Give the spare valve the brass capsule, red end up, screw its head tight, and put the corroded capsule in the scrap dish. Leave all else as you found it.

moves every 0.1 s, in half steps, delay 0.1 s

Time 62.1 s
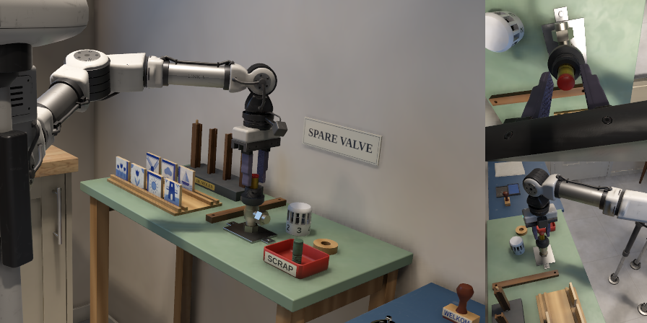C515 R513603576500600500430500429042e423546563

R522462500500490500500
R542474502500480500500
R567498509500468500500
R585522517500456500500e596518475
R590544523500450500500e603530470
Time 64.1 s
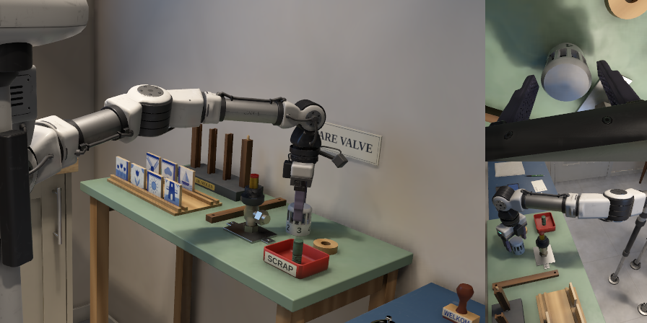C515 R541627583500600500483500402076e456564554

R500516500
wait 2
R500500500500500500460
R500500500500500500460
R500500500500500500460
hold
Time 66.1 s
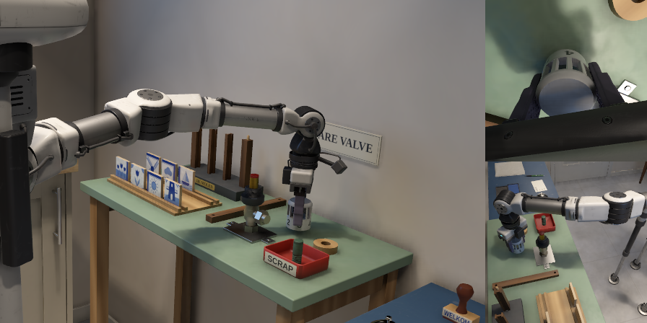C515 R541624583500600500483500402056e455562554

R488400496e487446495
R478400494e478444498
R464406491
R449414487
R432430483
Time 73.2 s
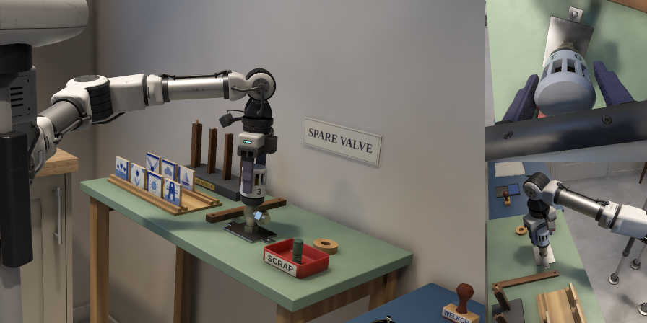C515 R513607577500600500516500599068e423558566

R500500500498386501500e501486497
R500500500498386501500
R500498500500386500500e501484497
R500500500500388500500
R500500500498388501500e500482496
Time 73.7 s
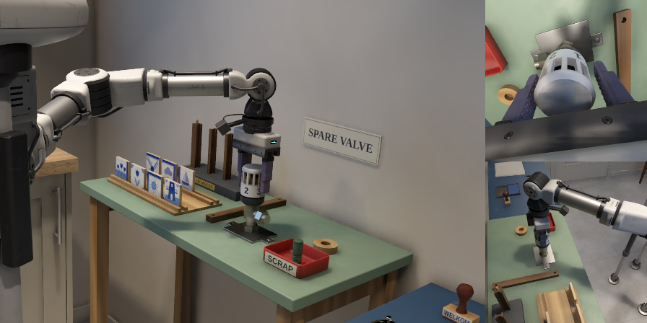C515 R513607577500600500422500563068e423555565

R500500500498386501500
R500498500498386501500
R502500499500386500500e500484496
R500500500500386500500
R499500498498386501500e500478494
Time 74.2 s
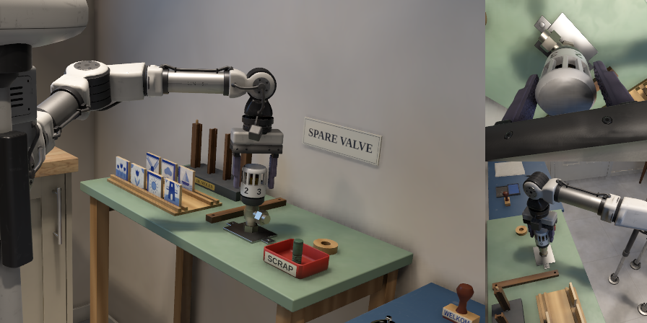C515 R513607577500600500407500464068e423551564

R500500500498386501500
R500500500500388500500e501478493
R500500500500394500500
R500500500500432500500
hold
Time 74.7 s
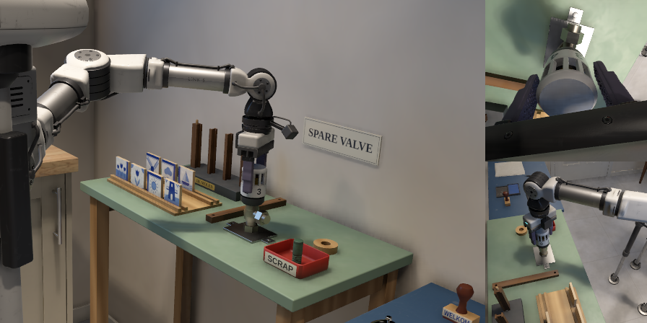C515 R513607577500600500479500402068e423546563

R500500500
R500500500500500500460
R500500500500500500460
R500500500500500500460
hold
hold
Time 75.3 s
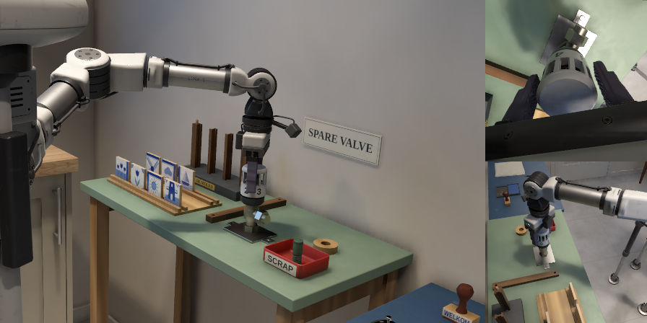C515 R513607577500600500483500401061e423546563

R501500502500500500460
R501500502500500500490
R501500502500500500490
R501500502500500500490
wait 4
R501500502500546500500e501504502
R501500502500594500500
R501500502500614500500e500520506
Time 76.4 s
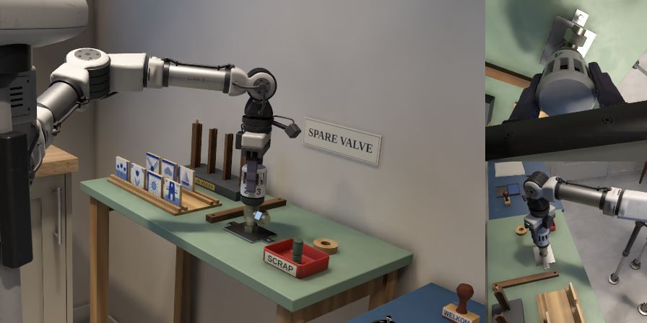C515 R513607576500600500462500408056e423548563

R499500503500614500500
R499500503502614499500e498518505
R501500502502614499500
R501500502502616499500e500516504
R501500502501616497500
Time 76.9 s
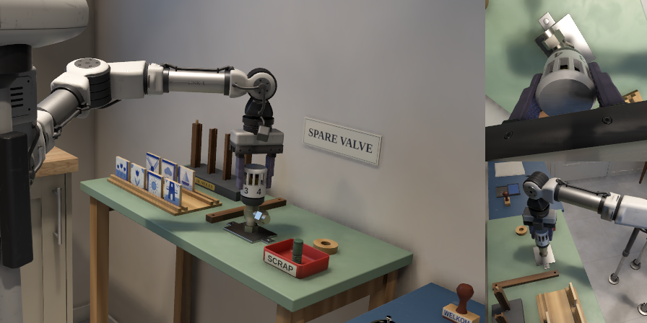C515 R513607576499600500401499487056e423553564

R501500502501614497500e495514504
R501500502501614497500
R501500502501614497500e497512503
R501500502501614497500
R501500502501614497500e497512503
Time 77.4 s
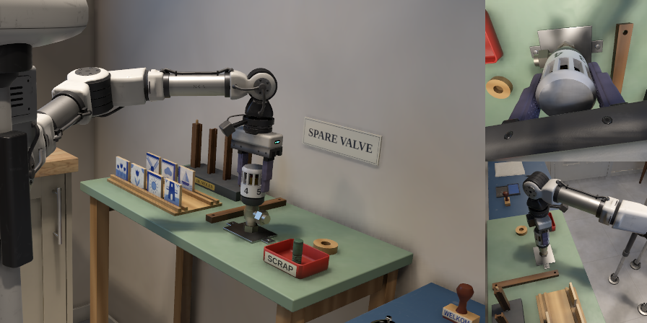C515 R513607576499600500439499579056e424557565

R501500502498614496500
R501500502498614496500e497512503
R501500502498614496500
R501500502498612496500e494510502
R501500502499612498500
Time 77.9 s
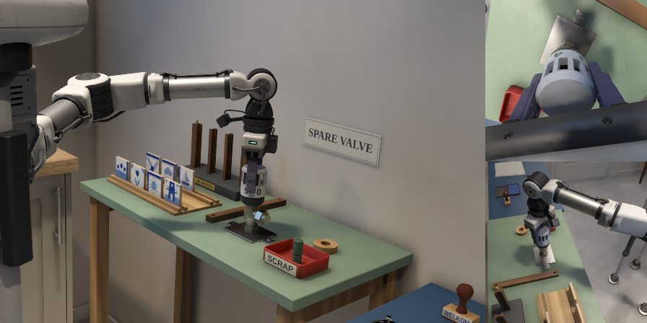C515 R513607576499600501539500592056e424560566

R501500502499614498500e501510502
R501500502499614498500
R501500502499614498500e501510502
R500500500499614498500
R500500500499614498500e496508502
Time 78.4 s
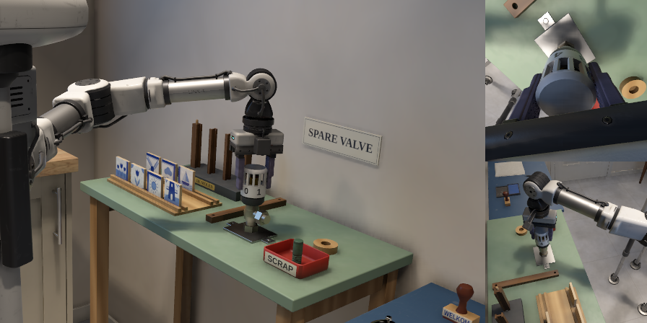C515 R513607576500600501599500513056e424563566

R500500500499614498500
R498500501499614498500e496504502
R498500501499614498500
R498500501499614498500
R498500501499606498512e501508502
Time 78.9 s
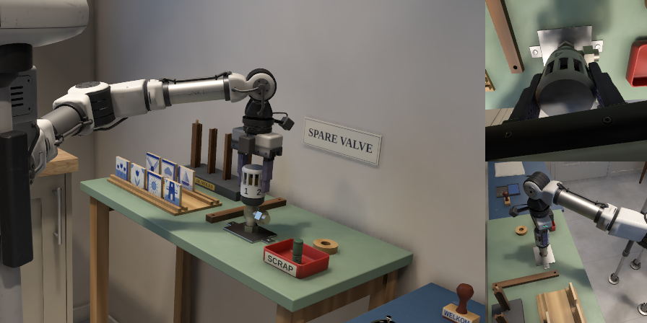C515 R513607576500600501561501421056e424565567

R498500501499566498500
R498500501499524498500
hold
R500500500498500501500
hold
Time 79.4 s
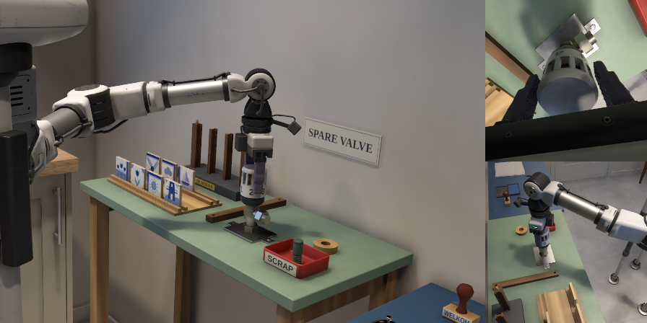C515 R513607577500600500525500403068e424565567

R502500499500492500500
R500500500500454500500
R500500500500412500500e496496500
R500502500500390500500e497486499
R500500500500386500500
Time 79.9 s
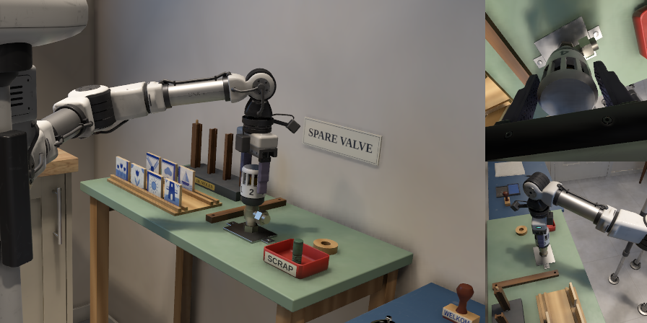C515 R513607577500600500563500422068e424564567

R500498500500386500500
R500500500498386501500e502492499
R500500500498386501500
R500500500500386500500e497488499
R500500500500388500500
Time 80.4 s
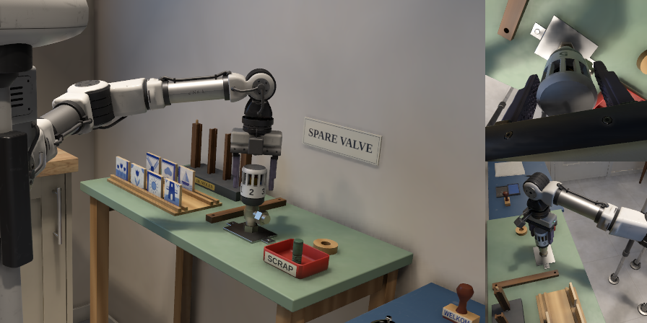C515 R513607576500600500599500516068e424562566

R500500500498388501500e497492499
R500500500498386501500
R500500500499386503500e501488497
R500500500499386503500
R500500500500386500500e499486498
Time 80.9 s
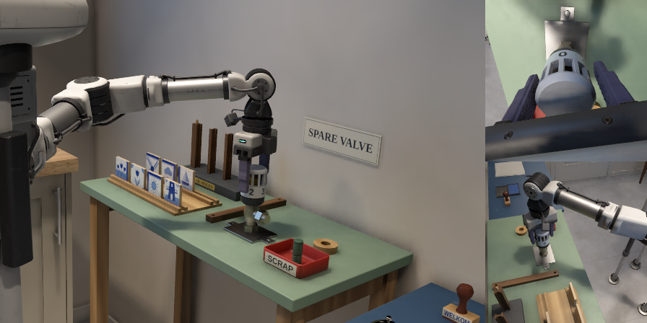C515 R513607577500600500536500593068e424560566

R500500500500386500500
R500498500500386500500e499486498
R502500499498388501500
R500500500498388501500e501486497
R500500500498386501500
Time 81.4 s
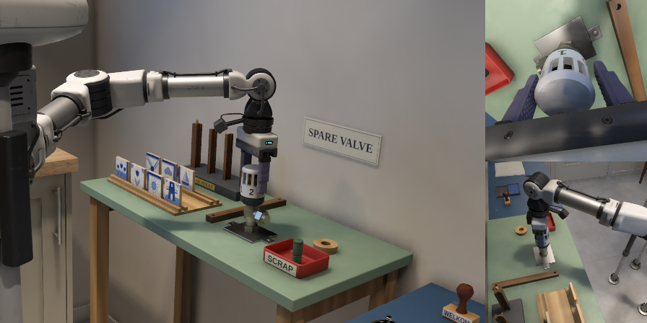C515 R513607576500600500437500578068e423557565

R500498500500386500500e498482496
R500500500500386500500
R500500500500386500500e500482496
R500500500498386501500
R500500500498386501500e502482495
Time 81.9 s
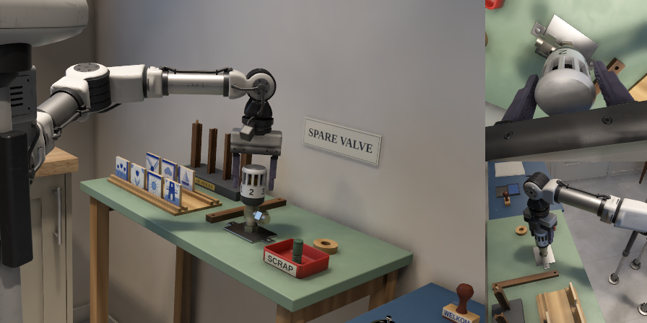C515 R513607577500600500401500484068e423552564

R500500500498386501500
R502498499500388500500e500480494
R500500500500388500500
R500500500500394500500e501476493
R500500500500432500500
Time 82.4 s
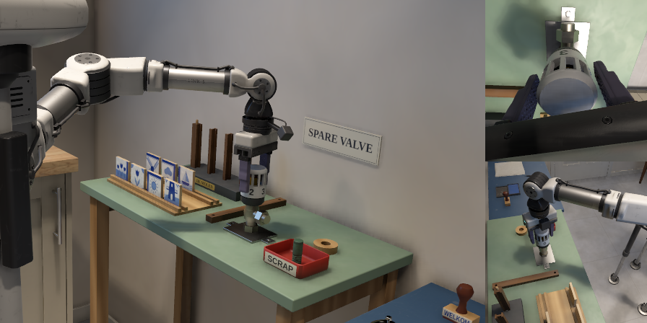C515 R513607577500600500463500407068e423547563

hold
R500502500500496500500
R500500500500500500460
R500500500500500500460
R500500500500500500460
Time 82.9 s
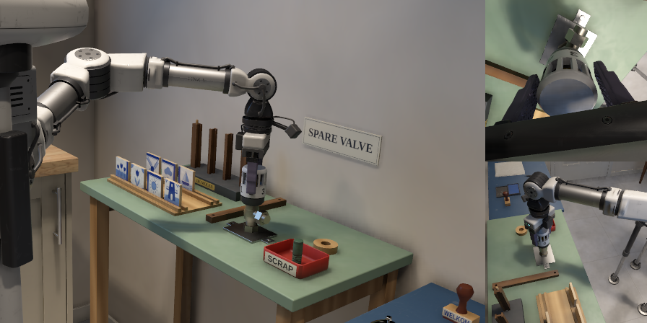C515 R513607576500600500483500401068e423546563

hold
hold
R501500502500500500460
R501500502500500500490
R501500502500500500490
R501500502500500500490
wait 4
R501500502500548500500
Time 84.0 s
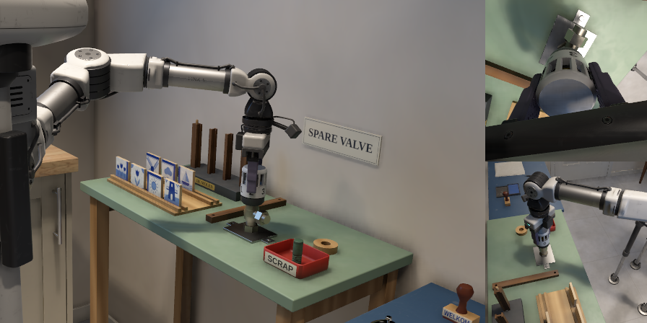C515 R513607576500600500483500401056e423546563

R501500502500594500500e500520506
R499500503500612500500
R499500503500614500500e498518505
R499500503502614499500
R501500502502614499500e500516504
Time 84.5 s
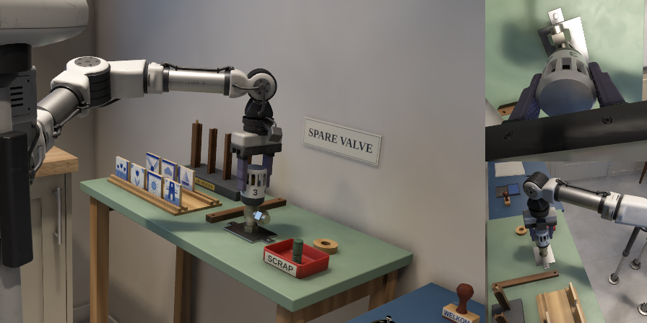C515 R513607576500600500410500457056e423552564

R501500502501616497500
R501500502501616497500e500514504
R501500502501614497500
R501500502501614497500e497514503
R501500502501614497500
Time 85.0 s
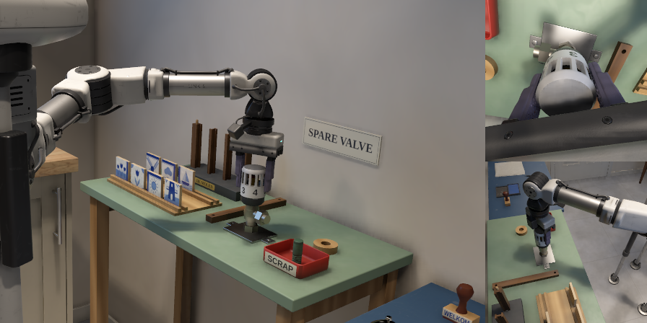C515 R513607576499600500418499557056e424556565

R501500502501614497500e497514503
R501500502499614498500
R501500502498614496500e497510503
R501500502498614496500
R501500502498614496500e497512503
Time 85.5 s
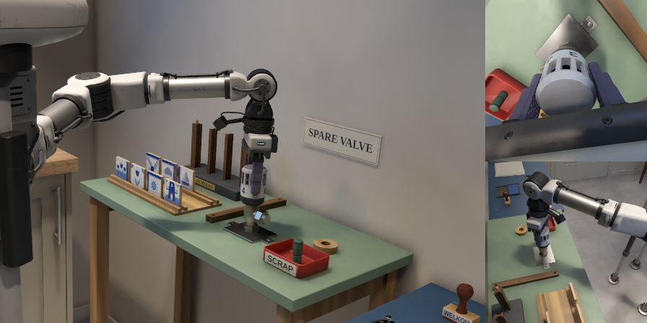C515 R513608576499600501508499600056e424559566

R501500502499612498500
R501500502499612498500e496510502
R501500502499614498500
R501500502499614498500e496510502
R501500502497614499500
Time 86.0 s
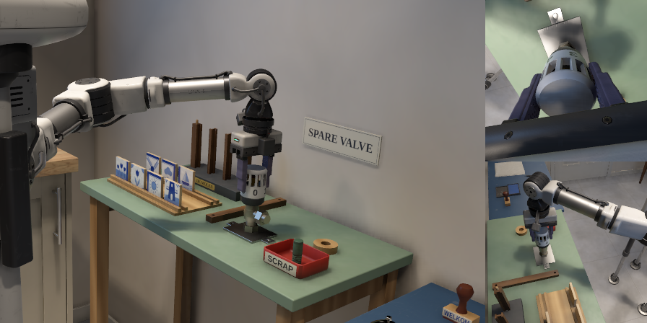C515 R513608576499600501590500543056e424562566

R500500500497614499500e498508501
R500500500497614499500
R500500500497614499500e498506501
R498500501499614498500
R498500501499614498500e496504502
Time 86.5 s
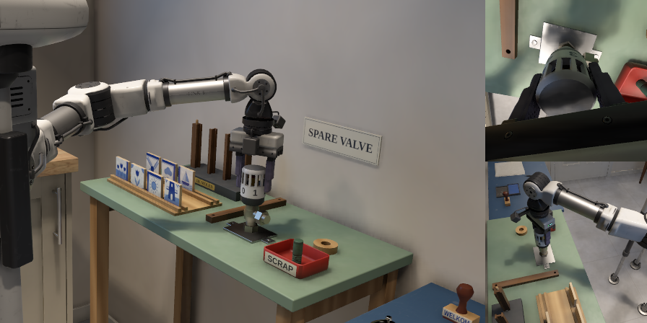C515 R513608576500600501582501443056e424564566

R498500501499614498500
R498500501499606498511
R498500501500566500500
R498500501500524500500
hold
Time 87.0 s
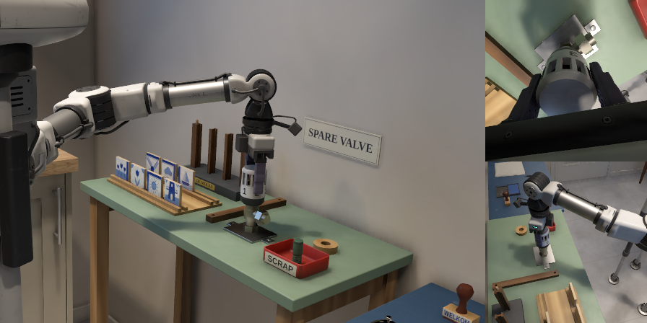C515 R513608577500600501525501403067e424565567

R500502500497492499500
R502502499497454499500e496494500
R500500500500412500500
R500498500501390502500e499488498
R502500499498386501500
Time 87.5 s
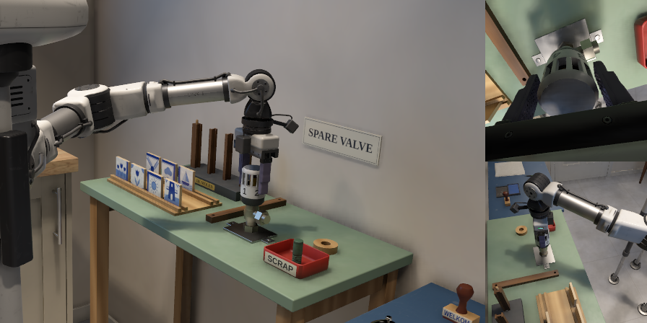C515 R513608577500600500571500429067e424564567

R502500499500386500500e497492499
R500500500500386500500
R500498500500386500500e497488499
R500500500498394501500
R500500500498434501500
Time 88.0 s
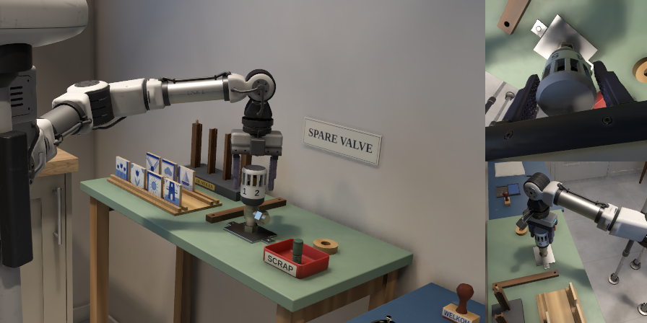C515 R513608577500600500597500524067e424562566

R500500500500476500500
hold
R500500500500500500460
R500500500500500500460
R500500500500500500460
hold
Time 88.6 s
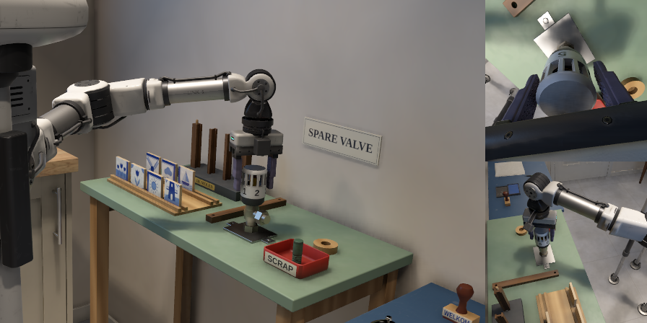C515 R513608577500600500594500535061e424562566

R500500500500500500460
R500500500500500500490
R500500500500500500490
R500500500500500500490
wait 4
R500500500500542500500
R500500500500584500500e500502500
R500500500500600500500
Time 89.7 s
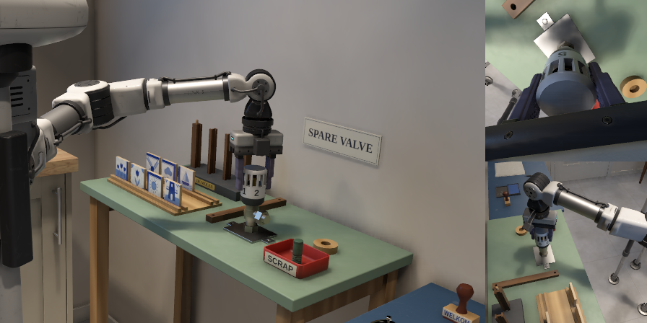C515 R513608577500600500599500515056e424563566

R500500500500602500500e500504500
R500500500502602499500
R500500500502596499500
R500500500502574499500e500500500
R498500501501550497500
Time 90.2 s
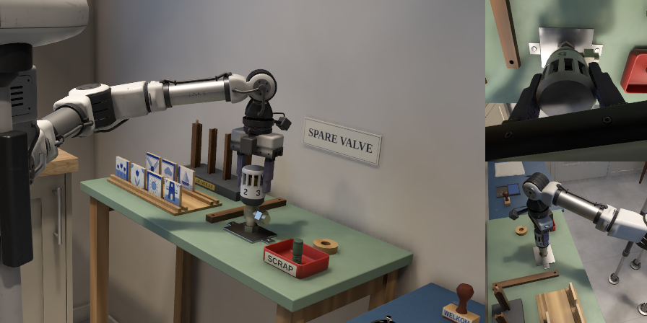C515 R513608576500600500574500433056e425564566

R498500501501538497500
R498500501501532497500
R498500501499520498500
hold
hold
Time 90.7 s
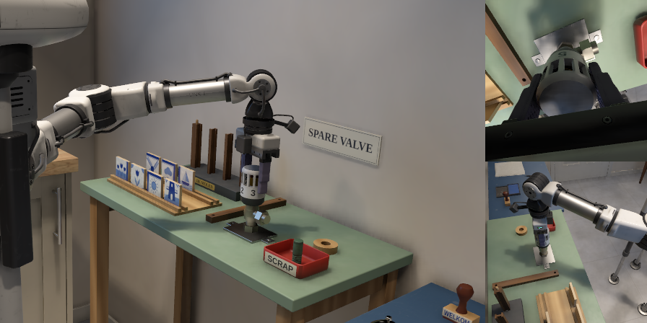C515 R514608576500600500553500415056e425565566

R498500501499510498500
R498500501499518498500
R498500501499518498500
R497500499499510498500
hold
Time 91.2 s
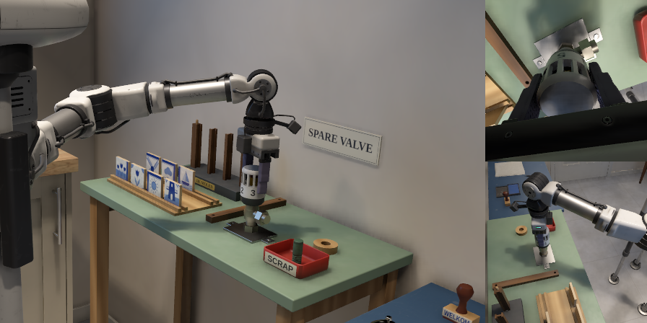C515 R514608577500600500547501412057e425565566

hold
R500500500500500500500
hold
hold
hold
R498500501500500500516
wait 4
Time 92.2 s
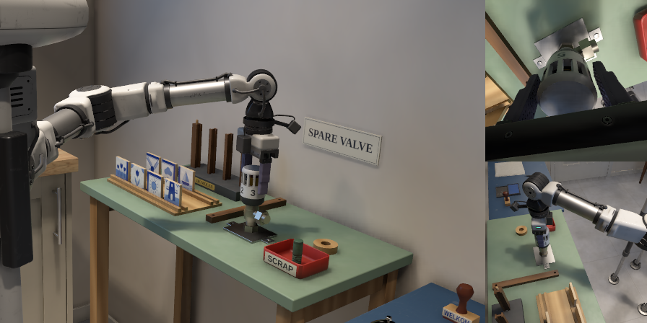C515 R514608577500600501547501412072e425565567

hold
R500494500500502500537
R497480499499504498500
R497456499
R497428499500502500500
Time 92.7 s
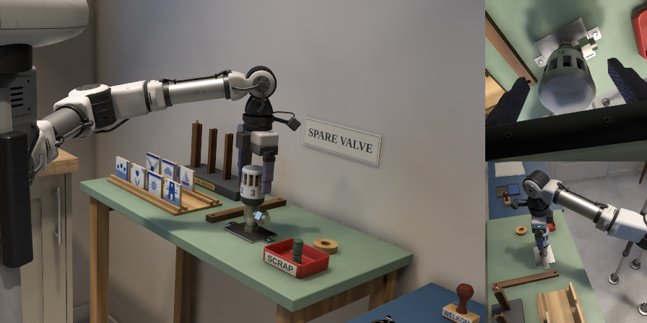C515 R513603577500600500546500411109e425563566

R500410500e510442487
R502412499e508426482
R499426498e508438484
R499450498e506466489
R500472500e504484494
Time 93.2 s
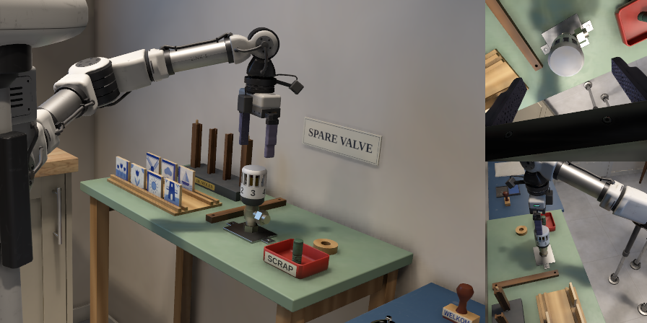C515 R513583576500600500545500411109e427549563

hold
hold
hold
hold
R500500500
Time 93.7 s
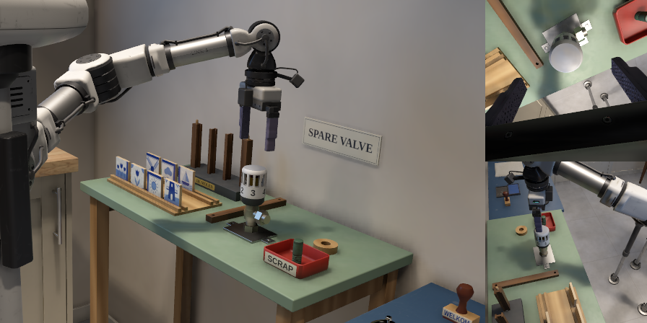C515 R513582576500600500545500411109e427549562

hold
hold
hold
hold
hold
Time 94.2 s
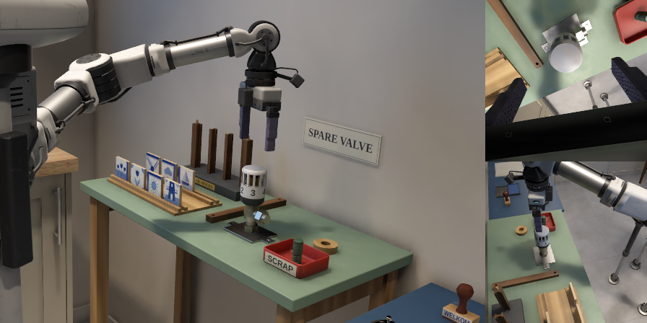C515 R513582576500600500545500411109e427549562

done
